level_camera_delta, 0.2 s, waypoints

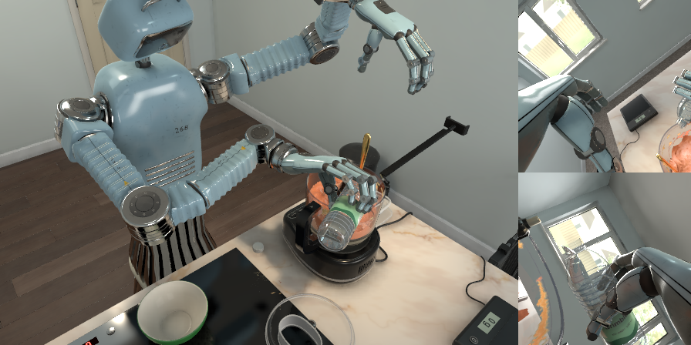R 182 521 582, 25 72 -65, 75 -57 -34, 59, tips 16 48 128, 25 122 127, 7 123 128, -11 123 122, -28 118 106. L 270 325 779, 0 100 0, -63 0 78, 108, tips 16 -23 126, 25 -155 127, 6 -155 127, -11 -156 122, -28 -156 103. Camera 1712, 0 60 80, 100 0 0

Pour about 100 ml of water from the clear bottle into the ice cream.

R500496501496500503485t500511500i500489499m500493499r500499500l500500500 L500500500
